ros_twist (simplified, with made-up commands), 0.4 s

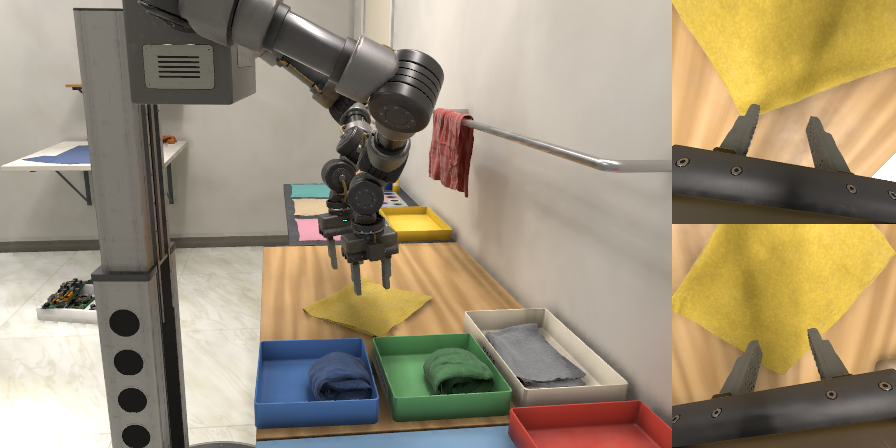R 393 -52 79, 9 9 -99, 96 27 11, 54. L 347 102 79, 11 -3 -99, -96 -28 -10, 54. Base. Camera 289 -1168 537, 2 96 -28, 100 -2 1

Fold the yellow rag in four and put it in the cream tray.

right_twist: {linear: {x: 0.058, y: 0.014, z: -0.025}, angular: {x: -0.04, y: 0.10, z: 0.57}}
right_gripper: {position: 0.056}
left_twist: {linear: {x: -0.012, y: -0.039, z: -0.025}, angular: {x: -0.07, y: 0.08, z: 0.56}}
left_gripper: {position: 0.058}
cmd_vel: {linear: {x: 0.000, y: 0.000}, angular: {z: 0.000}}
